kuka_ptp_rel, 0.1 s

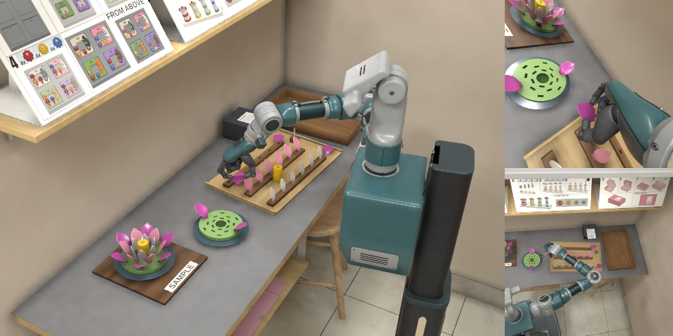R joints 54 79 -56 118 72 -61 26, 478 -281 92, -10 1 -100, 96 25 -9, 20, tips 17 22 107, 17 69 108, 6 45 63, -10 43 56, -22 41 51. Torso joints 648. Base. Camera -10 1113 1125, 25 -79 -56, -95 -30 0

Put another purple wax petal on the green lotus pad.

PTP_REL {A1 0.47, A2 -3.15, A3 0.04, A4 1.23, A5 -2.00, A6 -2.88, A7 4.20}
GRIP(4.9)
